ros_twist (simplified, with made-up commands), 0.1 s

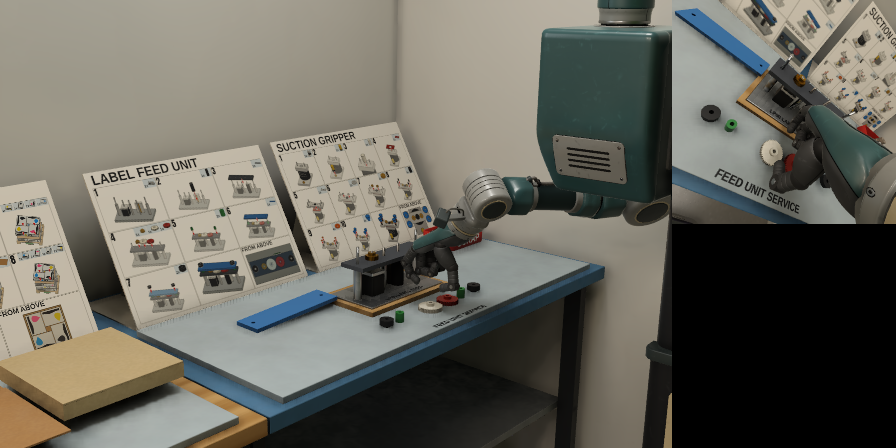R 430 -78 51, 1 0 -100, 100 -1 1, 31, tips 16 15 107, 16 79 108, 6 44 74, -10 40 66, -22 39 59. Base. Camera -529 1175 597, 67 -70 -26, -72 -69 0

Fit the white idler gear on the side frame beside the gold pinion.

twist: {linear: {x: 0.004, y: 0.003, z: -0.012}, angular: {x: 0.00, y: 0.00, z: 0.00}}
gripper: {position: 0.030}
thumb: {thumb_x: 0.000, thumb_y: 0.000, thumb_z: 0.000}
index: {index_x: 0.000, index_y: 0.000, index_z: 0.000}
middle: {middle_x: 0.000, middle_y: 0.000, middle_z: 0.000}
ring: {ring_x: 0.000, ring_y: 0.000, ring_z: 0.000}
little: {little_x: 0.000, little_y: 0.000, little_z: 0.000}
cmd_vel: {linear: {x: 0.000, y: 0.000}, angular: {z: 0.00}}
